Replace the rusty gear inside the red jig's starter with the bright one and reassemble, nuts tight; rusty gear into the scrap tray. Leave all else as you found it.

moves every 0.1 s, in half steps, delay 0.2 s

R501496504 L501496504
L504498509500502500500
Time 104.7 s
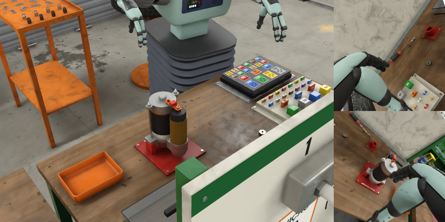C537 R474636515500600500543500410081t513490603i518589604m503590605e412589588 L575637518500600500457500590080t513510603i518411604m503410605e618625581

L511498516500508500500
L521500530500516500500
R502496502 L530502544500526500500
L542504559500536500500
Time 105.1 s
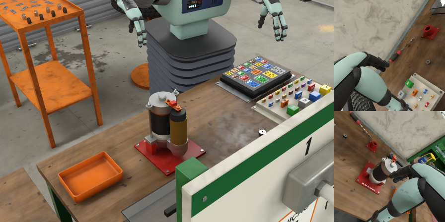C537 R474636515500600501543500410081t513490603i518589604m503590605e412589589 L577637521500600500463500593080t513510603i518411604m503410605e622627583

L550506571500542500500e558560550
L553506577500546500500e554564557
L554506580502546500500e549560562
L549506572502542500500
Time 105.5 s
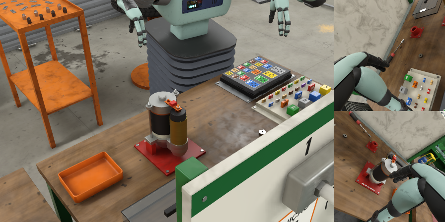C537 R474636515500600500543500410081t513490603i518589604m503590605e412589588 L587639535500600499492501600080t513510603i518411604m503410605e635638594

L541506563502538500500
L532504547502530500500
L523502531502520500500
L513500519
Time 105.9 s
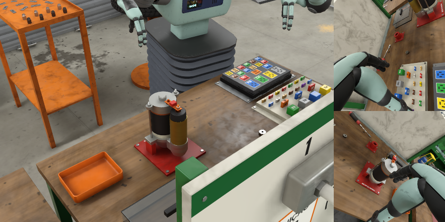C537 R474635515500600500543500410081t513490603i518589604m503590605e412589588 L596640548500600499520501598080t513510603i518411604m503410605e642647605

L502498509500504498500
hold
hold
hold
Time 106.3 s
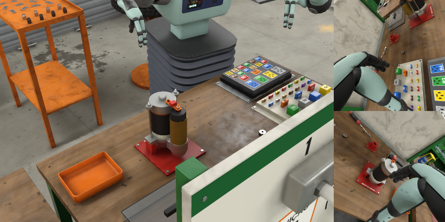C537 R474636515500600500543500410081t513490603i518589604m503590605e412589588 L598641550500600499525500597080t513510603i518411604m503410605e643648607

hold
L502496502
L503494505
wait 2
L499498504
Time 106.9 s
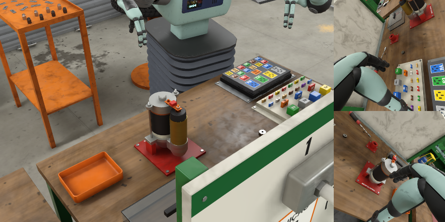C537 R474636515500600500543500410081t513490603i518589604m503590605e412589588 L598640550500600500525500597080t513510603i518411604m503410605e643648608

R499490504e505484505 L499490504e523460521
R499474506498500500500e512456512 L497474506e548388558
R500458508e512436510 L499458506e545348574
R499452508e509432504 L503450507e524354566
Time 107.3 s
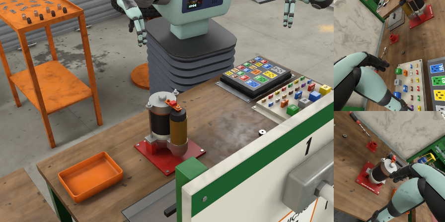C537 R474633515500600500543500410081t513490603i518589604m503590605e413585590 L597638550501600500525500597080t513510603i518411604m503410605e648636613

R499460504e509440496 L503458505e509382551
R500476498e508456491 L502476498e503414535
R501494494502500500500e507478493 L503494494e502452521
Le500480508
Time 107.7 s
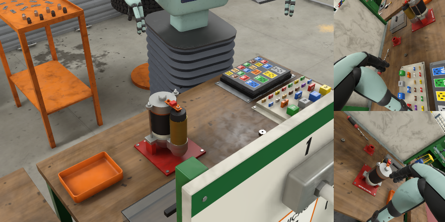C537 R474625516500600500543500410081t513490603i518589604m503590605e415572591 L597630551501600500525500597080t513510603i518411604m503410605e652609624

hold
hold
hold
R499494506 B500499500
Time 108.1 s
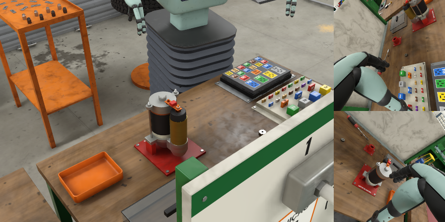C537 R474626514500600501543501410081t513490603i518589604m503590605e416571590 L598630550500600500525500597080t513510603i518411604m503410605e652607626

B501495501
B503487503
B505479506
B506471508
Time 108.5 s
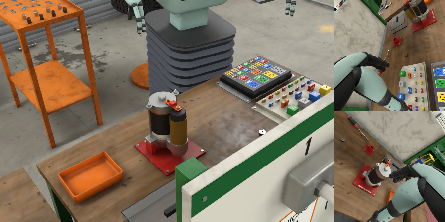C537 R474625514500600500543500410081t513490603i518589604m503590605e414571588 L597630550500600499525501597080t513510603i518411604m503410605e650607625

B507464509
B509457511
B511451512
B512445514
